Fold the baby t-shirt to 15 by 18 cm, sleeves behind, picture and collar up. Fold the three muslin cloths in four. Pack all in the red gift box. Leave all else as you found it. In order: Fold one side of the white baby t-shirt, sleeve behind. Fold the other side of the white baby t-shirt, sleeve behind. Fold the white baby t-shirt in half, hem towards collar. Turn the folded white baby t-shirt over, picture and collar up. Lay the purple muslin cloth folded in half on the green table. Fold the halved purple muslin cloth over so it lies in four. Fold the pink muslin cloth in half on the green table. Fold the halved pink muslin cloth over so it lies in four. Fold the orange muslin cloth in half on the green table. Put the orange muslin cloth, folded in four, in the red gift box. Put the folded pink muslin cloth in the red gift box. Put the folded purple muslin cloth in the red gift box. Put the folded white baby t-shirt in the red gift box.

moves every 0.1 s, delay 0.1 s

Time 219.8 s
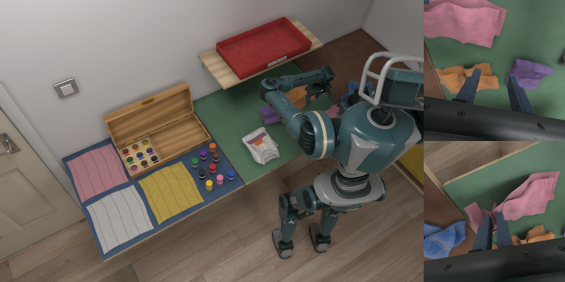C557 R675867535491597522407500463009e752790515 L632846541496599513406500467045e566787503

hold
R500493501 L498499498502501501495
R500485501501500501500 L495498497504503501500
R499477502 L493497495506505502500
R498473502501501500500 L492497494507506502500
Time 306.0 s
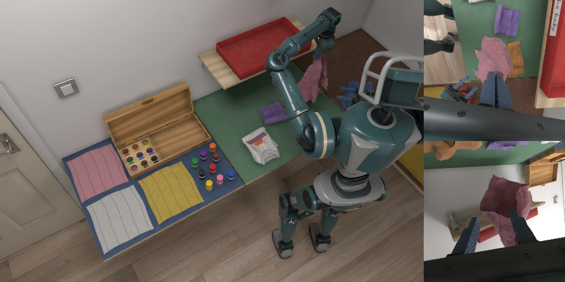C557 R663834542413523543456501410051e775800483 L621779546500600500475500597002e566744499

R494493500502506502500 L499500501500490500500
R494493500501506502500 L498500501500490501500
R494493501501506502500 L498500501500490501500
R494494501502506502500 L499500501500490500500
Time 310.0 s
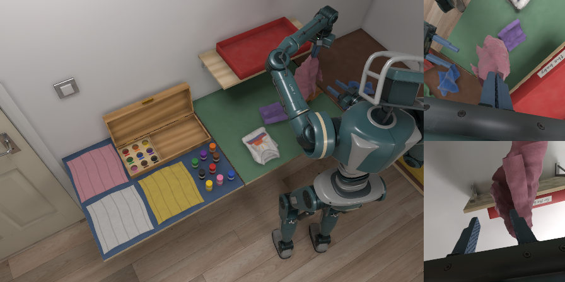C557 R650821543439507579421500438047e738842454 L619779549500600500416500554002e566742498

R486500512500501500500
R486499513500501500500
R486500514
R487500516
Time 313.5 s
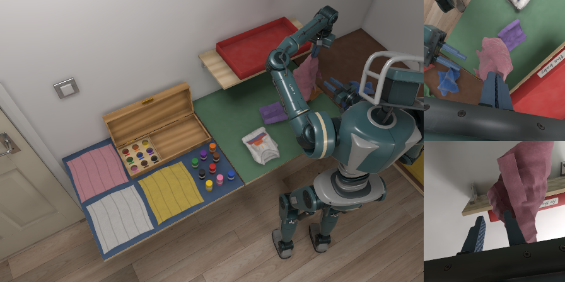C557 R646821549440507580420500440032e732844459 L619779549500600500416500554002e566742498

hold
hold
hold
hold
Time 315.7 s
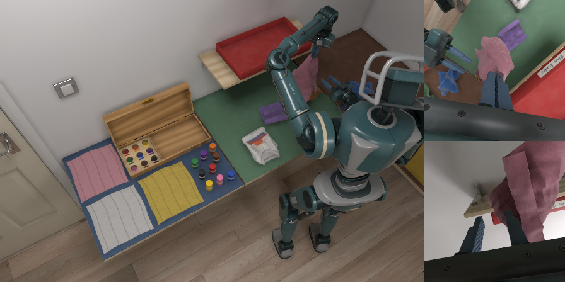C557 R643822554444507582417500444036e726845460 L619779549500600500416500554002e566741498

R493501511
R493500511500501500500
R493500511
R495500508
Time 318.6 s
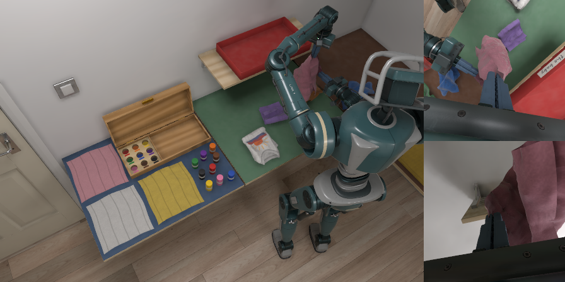C557 R639822561445507583417500444002e720846467 L619779549500600500416500554002e566742498

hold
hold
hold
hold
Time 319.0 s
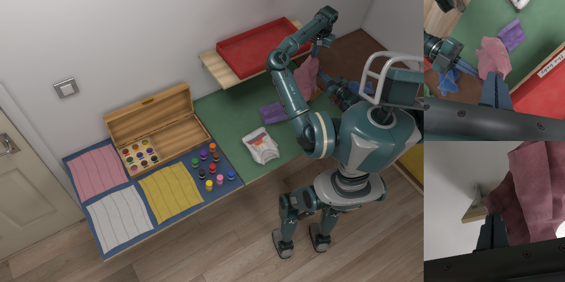C557 R639822561445507583417500444002e720846467 L619779549500600500416500554002e566742498

R504499498497500498500 L501501497500501500500
R508498496494499496500e515495513 L502501494501503500500
R512497494491499493500e519492519 L502502491501504499500
R514496494489499492500 L503502489501505499500
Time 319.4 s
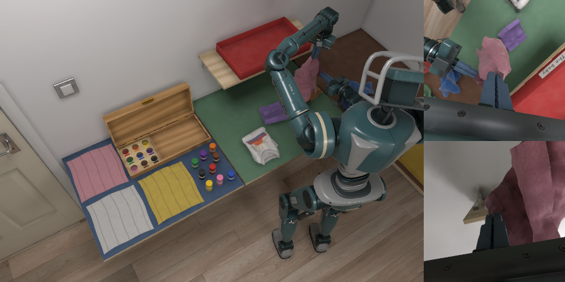C557 R641821560444514582417500444002e723845469 L619780547500600501417499556002e565742498

R514495493488498491500 L503503489501505499500
R515496493488498491500 L503503489501505499500
R515496493489497492500 L503504490501505499500
R514496494490496492500 L502504490501505499500
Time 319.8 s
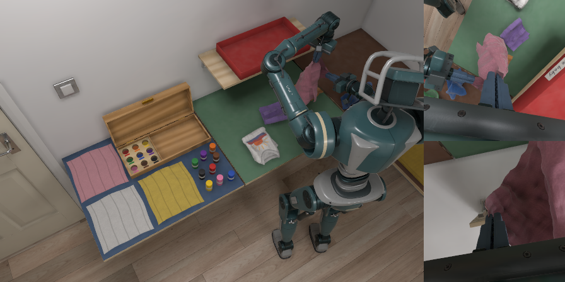C557 R647819557445535576419500442002e730840478 L620781542502600503422500562002e562742497

R514495495490495491500 L503504490500505499500
R513495495490493491500 L503504490500505499500
R513496496491492491500 L503505491500505500500
R513496495492490492500 L502506491500505500500e496499497
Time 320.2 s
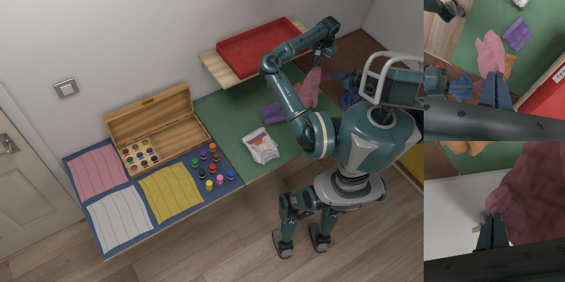C557 R653817555444552565424501435002e736834488 L621783538503600503427500568002e559744496

R513496495492490492500 L503506491500505499500
R512495496492490492500 L503505492500504499500
R511495496493490492500 L503505492500504500500
R510496495493490492500 L502505492500504500500
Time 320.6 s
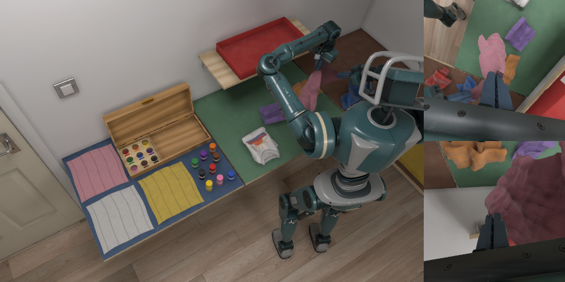C557 R659814553442565550435500424002e741827495 L623785534504600503431500572002e558744495

R510496495494490491500 L503506492501505500500
R510495495494489491500 L503506493501505499500
R510496495494489491500 L503505494500504499500
R509496496495489491500 L503505494500504499500
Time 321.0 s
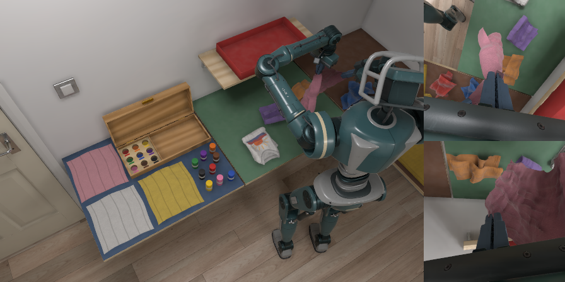C557 R663812550444576534448500415002e744820502 L624788531505600504436500577002e556745494

R509496496496489491500 L503505493500504500500
R509496496496489491500 L503505493500504500500
R508496495496488491500e501483513 L503506494500504500500
R508496495497488491500e506479512 L503506494500504500500
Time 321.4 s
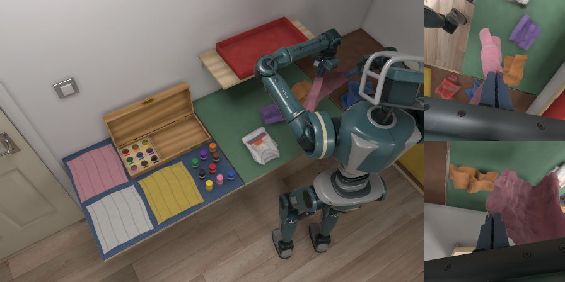C557 R667810548450585520463500407002e744814507 L625790528505600504441500580002e556746495

R508496495498488492500e509477510 L503506494500504499500
R508495495498488493500e509476509 L503506494500504499500
R508495495498488493500e508478508 L503506494500504500500
R508496495499488492500e506478508 L504506494500504500500
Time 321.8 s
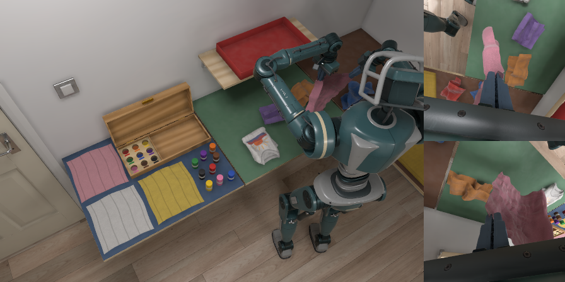C557 R670808546458590508481500402002e747804512 L626793526506600504445500584002e555748495

R508496495500488492500e506478507 L504506494500504500500
R507495494500489493500e505478506 L504506494500504499500
R507495494500488493500e503478506 L504506494500504499500
R507496495500488492500e502479506 L504506494501504500500
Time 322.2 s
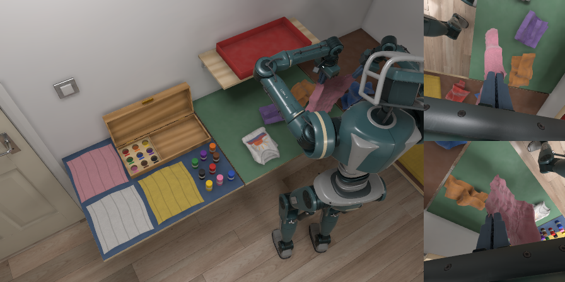C557 R673806543467594501498501400002e750795515 L628795523507600503450500587002e555749495

R507496495500488492500e503479505 L504507495501504500500
R507495495500487493500e501478505 L504507495500504500500
R507495495501487493500e501480504 L504507495500504499500
R507496494502487492500e499482504 L504507495500504499500
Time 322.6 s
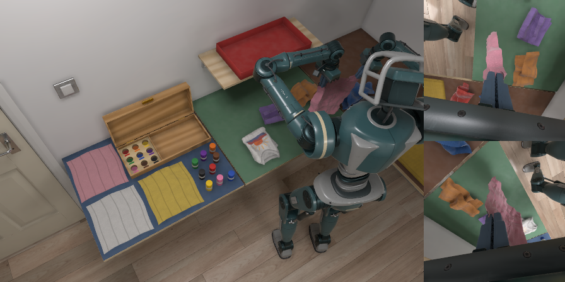C557 R676804541478598496517500401002e751785517 L630798521507600504455500589002e555750495

R507496494502487492500e500482503 L504507495500504500500
R506495495502487493500e499481503 L504506495500504500500
R505496496501490495500e502484501 L503505496
R503497497501493497500e500490501 L502504498500502499500
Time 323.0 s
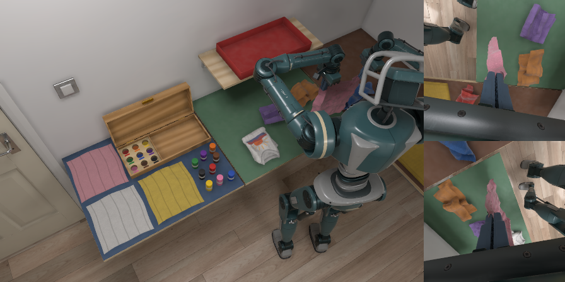C557 R679802539490599496535500406002e751778518 L631801519508600504460500592002e555751496

R501499498501496498500 L501502499
hold
R500500500
hold
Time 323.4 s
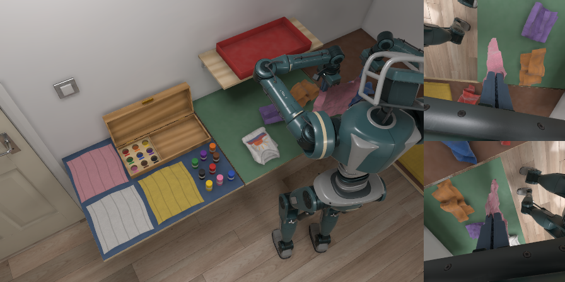C557 R679802538492600497539500408002e751775519 L632802518508600503461500592002e555753496

hold
hold
hold
hold
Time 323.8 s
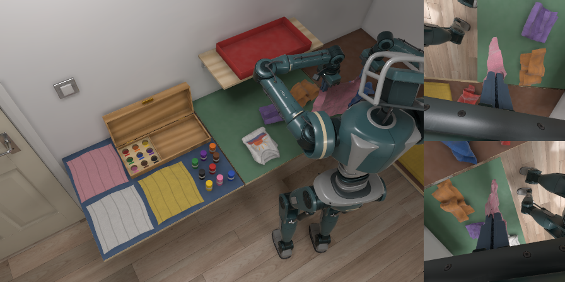C557 R679802538492600497539500408002e751775519 L632802518508600503461500592002e555753496

hold
hold
hold
hold
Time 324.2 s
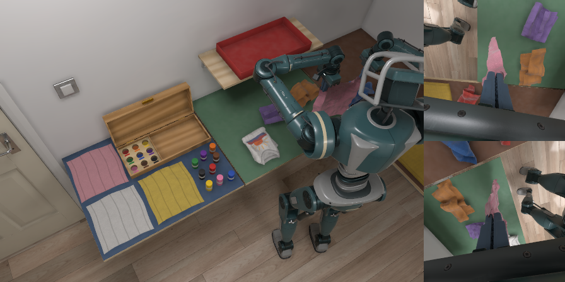C557 R679802538492600497539500408002e751775519 L632802518508600503461500592002e555753496

hold
hold
hold
hold
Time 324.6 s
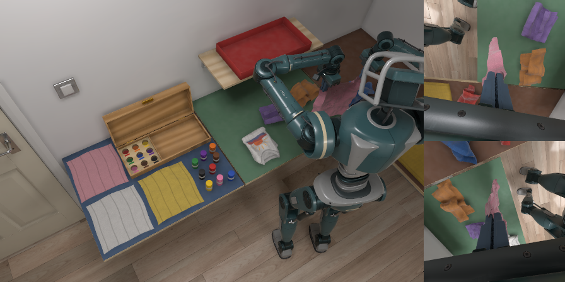C557 R679802538492600497539500408002e751775519 L632802518508600503461500592002e555753496

hold
hold
hold
hold
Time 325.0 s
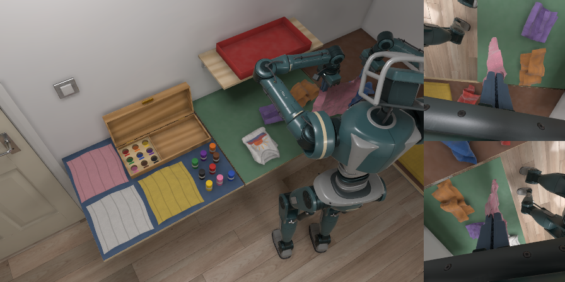C557 R679802538492600497539500408002e751775519 L632802518508600503461500592002e555753496

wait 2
R501501499 L501501499
R503506496e507496496 L502506495
R506513492e513495492 L503513490
R507519488e515500490 L503520487
R508524488e513507490 L503525486
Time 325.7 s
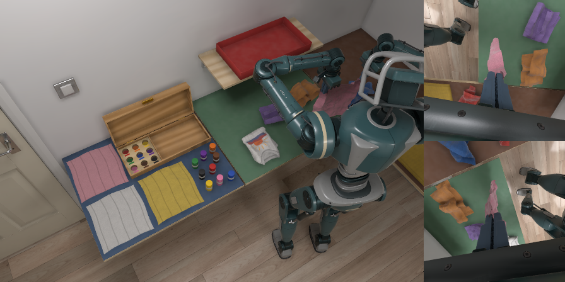C557 R681804537492600497539500408002e754774517 L632804516508600504461500592002e555753496

R507526490e513510490 L503526489
R506527492499500500500 L502526492
R504526496 L501526494
R503526498 L501526495
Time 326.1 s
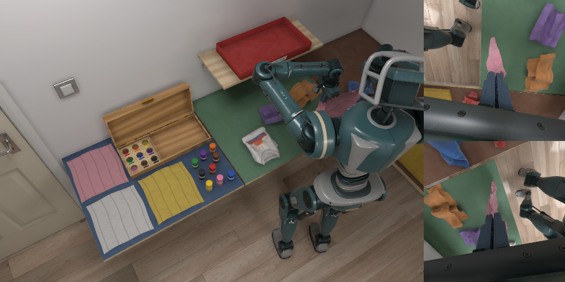C557 R684815532492600497539500408002e759778513 L633815512508600504461500592002e555758497

R502525499 L500525498
R501524501 L500525500
R498523507 L497523506e501510501
R495521513 L494521513e500508500
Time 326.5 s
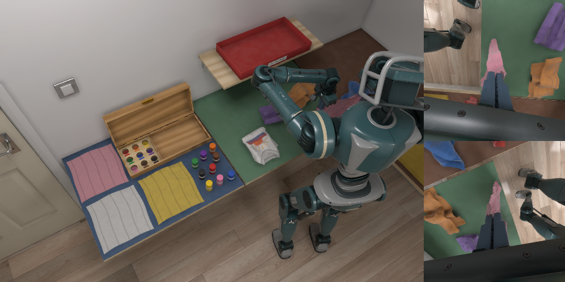C557 R684826532492600496539500408002e760782511 L634826511508600503461500592002e555764498

R491517519 L491518519
R490514522 L490515521
R490512523 L489512523
R490512523 L490512523
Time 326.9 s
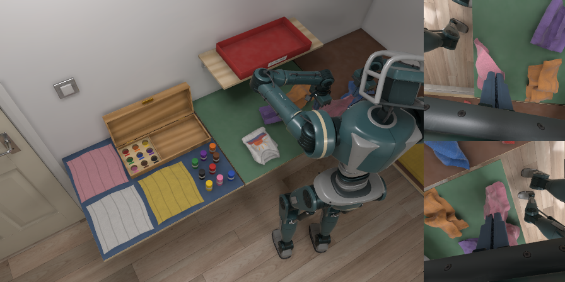C557 R681834539493600496539499408002e756785513 L631834518508600503461500592002e554768498

R490513523 L491513522
R491514521e485511507 L491515520
R491516519 L491516519
R492517519 L492517519
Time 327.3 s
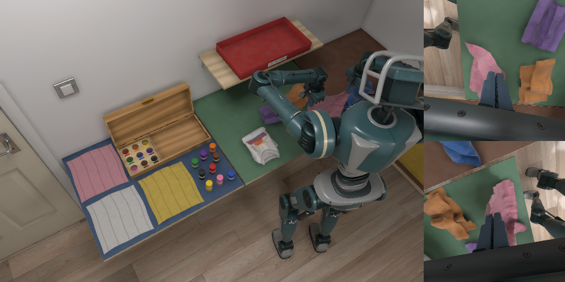C557 R678840549493600496539499408002e750788517 L627840527508600503461500592002e554772498

R492518519 L493518518
R493520518 L493519517e505506503
R493521516 L492520516
R493521516 L493521516
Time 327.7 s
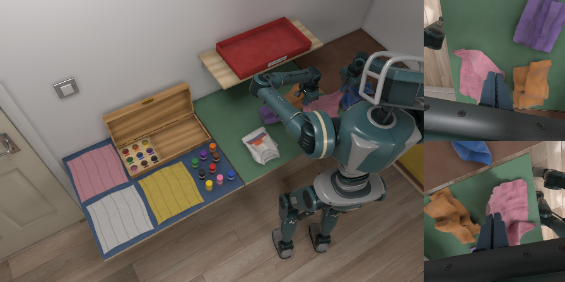C557 R674848557493600496539499408002e743792519 L623848535508600503461500592002e555775498

R493522516 L494523515
R494523514 L494523514
R495520510 L495520510
R497514507 L497514506
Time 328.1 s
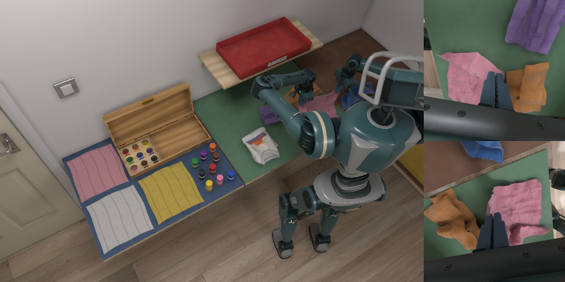C557 R671857563493600496539499408002e737796521 L620857542508600503461500592002e557780499

R499506504 L499507503
R500502501
L500500500
R500500499
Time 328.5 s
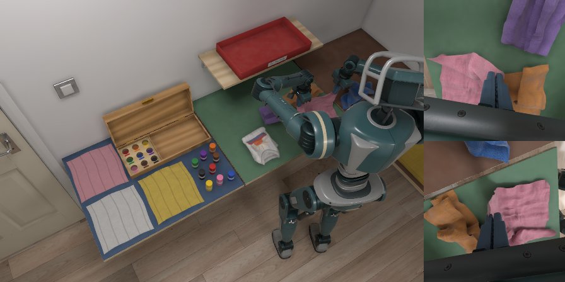C557 R671861565493600496539499408002e735798521 L620861543508600504461500592002e558783499

hold
R500499499 L500499500
R501494497 L501494497500500501500
R503488493 L503488494499500502500
R505481489 L504481490499501503500
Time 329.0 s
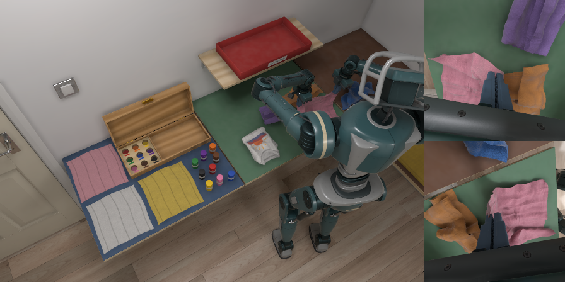C557 R671860564493600496539500408002e736797521 L620860543507600503461500592002e558782499

R506477487 L506477487499501503500
R507476486e516487497 L506476486498500503500
R507477485 L506476486498500504500
R507477485 L506477486498500504500
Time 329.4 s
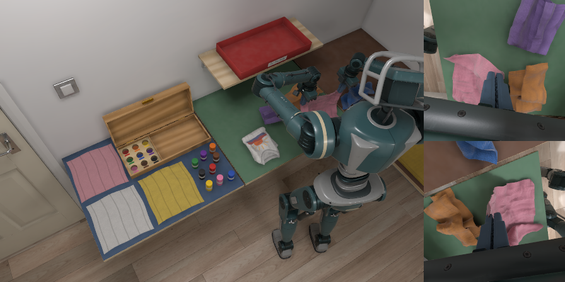C557 R674850558492600497539500408002e741794520 L622850537503600501461500592002e558777500

R506477485 L507477485498500504500e505483504
R506477485 L507478484498500504500
R507478485500499500500 L507478484498500505500
R507479486 L507478484497500505500
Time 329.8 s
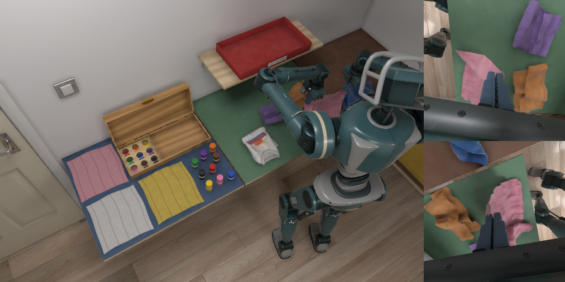C557 R676840552492600497539500408002e747790518 L625840530497600499461499592002e560770501

R507479486500499499500 L507478483497499505500
R507479485501498497500 L507479482497498505500
R507479485501498497500 L507479482497498505500
R507480485501498496500 L508480482497498506500
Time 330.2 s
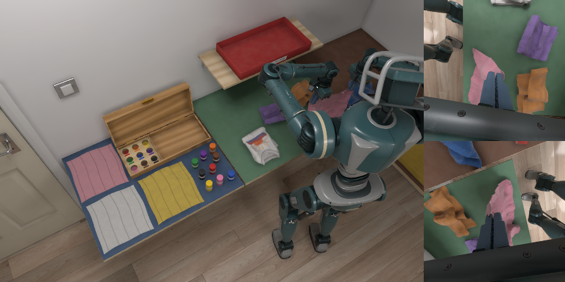C557 R679831545495600498541500409002e751786517 L628831523489599495459500591002e563765503

R507481486501498496500 L508481482498498506500
R505486489501498497500 L506485485498499505500
R504490493501498498500 L504490490498499503500
R502495496 L502495495
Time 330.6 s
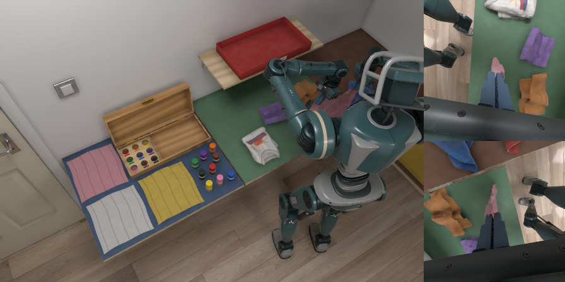C557 R682824540499600500543500410002e753783516 L631824516482598492457500590002e568760504

hold
hold
hold
hold
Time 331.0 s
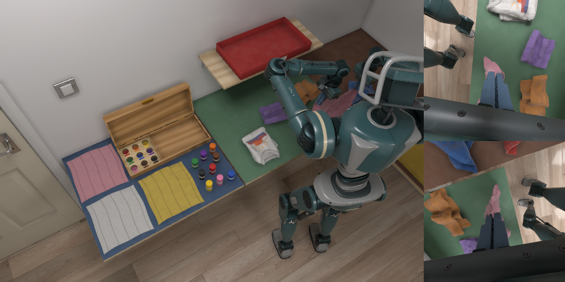C557 R682823540500600500544500410002e753782516 L631823515481598491457500590002e569759505

hold
hold
hold
hold
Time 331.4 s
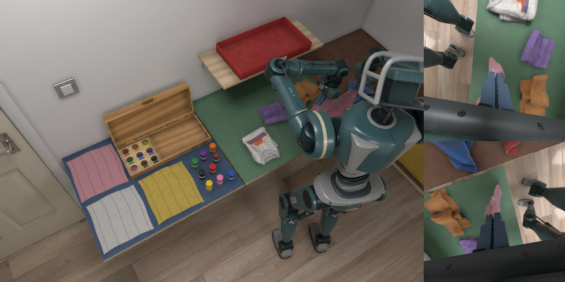C557 R682823540500600500544500410002e753782516 L631823515481598491457500590002e569759505

hold
hold
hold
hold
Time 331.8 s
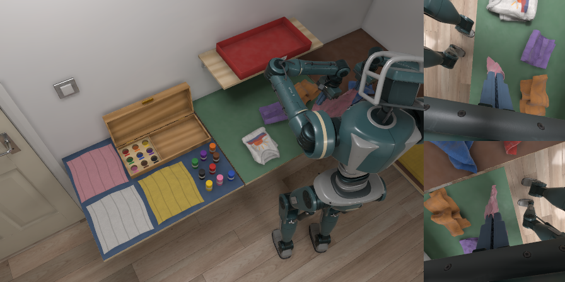C557 R682823540500600500544500410002e753782516 L631823515481598491457500590002e569759505

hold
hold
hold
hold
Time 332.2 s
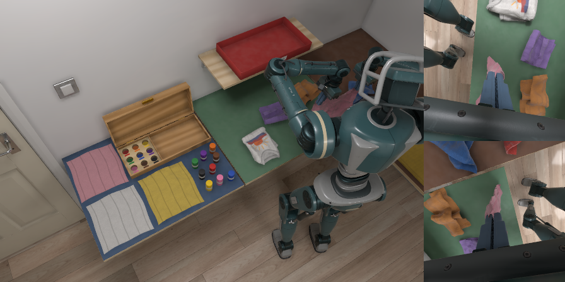C557 R682823540500600500544500410002e753782516 L631823515481598491457500590002e569759505

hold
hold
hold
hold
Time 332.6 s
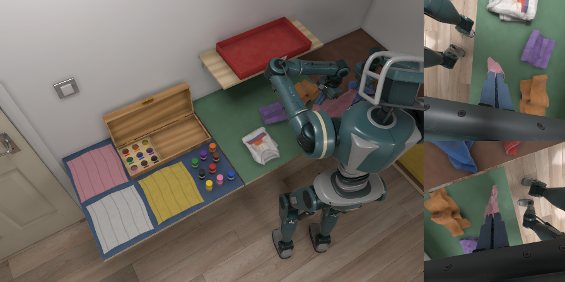C557 R682823540500600500544500410002e753782516 L631823515481598491457500590002e569759505

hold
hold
R504500493 L505500493
R509500486500499500500 L510500485500499500500e506496502
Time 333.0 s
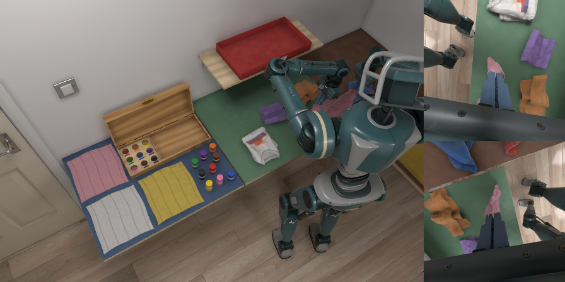C557 R682823539500600500544500410002e753782516 L631823515481598491457500590002e569759505

R513500480 L514500477
R515501476500499500500 L516500474500499500500
R515501476 L516502474
R514502478499498500500 L515502476499499500500
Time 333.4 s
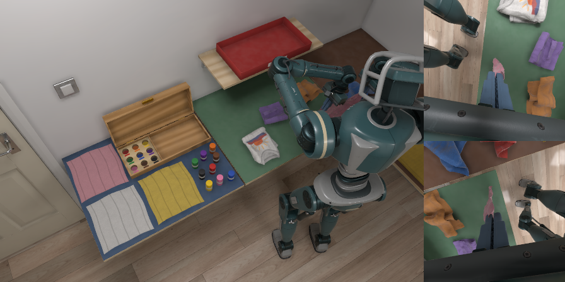C557 R687823530500600500545500411002e759782512 L637823505481598491455500590002e573758506

R513503480 L513502479
R511503483 L511503482500499500500
R508504486500499500500 L509505484500499500500
R506508489 L508508487500499500500
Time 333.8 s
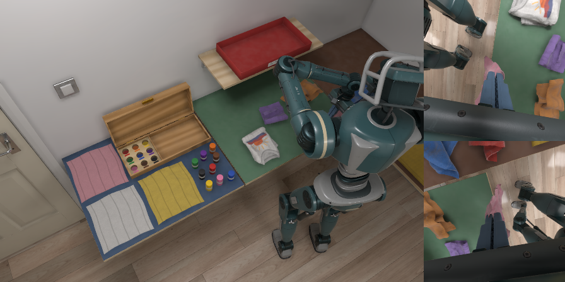C557 R693824522500600500546500411002e765782506 L642824496482598490454500589002e578759508

R506516491500499500500 L507516489500499500500
R506523492500498500500 L506524490500499500500
R504528494e504505493 L505528492500499500500e509513504
R502529496 L503530495e508513502
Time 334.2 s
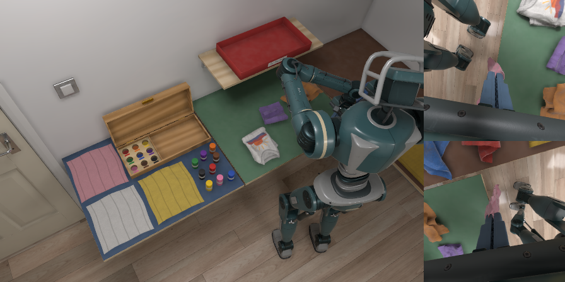C557 R695832519500600500548500412002e768783502 L645832492481598490453500588002e583763509

R500529499500499500500e500509497 L501530498500499499500
R499529501 L499529501
R497528504500499500500 L498528502500499500500
R497529504500499500500 L498529503
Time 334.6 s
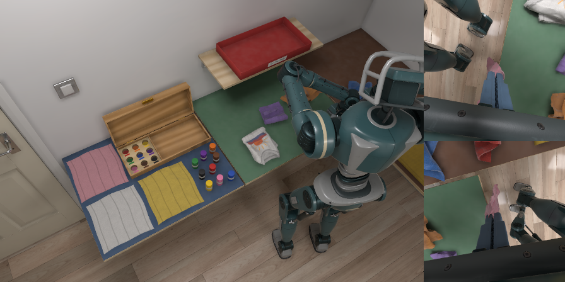C557 R695845518500600500549500413002e769787500 L645845491482598490451500587002e585768510

R497524506 L498524504
R496520508 L497520506
R492516513 L493516511
R489514518500499500500 L489514517
